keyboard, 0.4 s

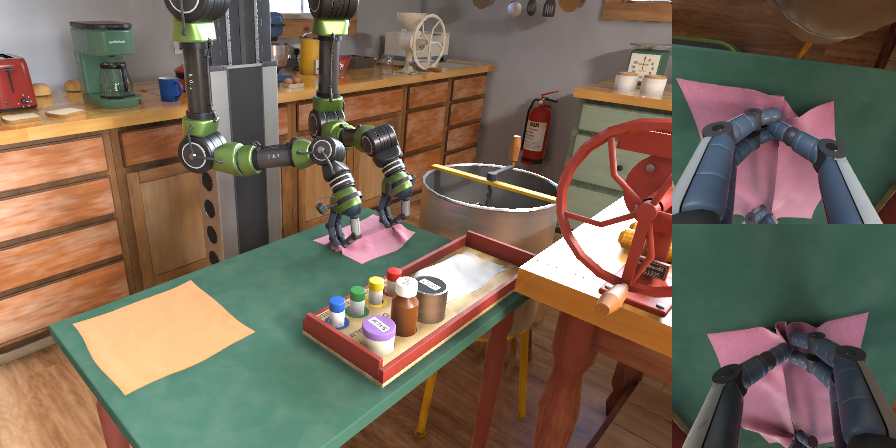R 33 567 1137, 0 100 0, -67 0 74, 0, tips 0 -1 140, 12 14 145, -12 12 144. L 172 567 1262, 0 100 0, 71 -1 -71, 0, tips 0 -8 137, 12 -12 143, -12 -13 144. Base. Camera 582, 1 41 91, 100 -2 0

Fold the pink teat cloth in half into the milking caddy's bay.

R> d1 r10 s1 L> r10 thumb 0 -2 -1 index 0 1 0 middle 0 1 -1
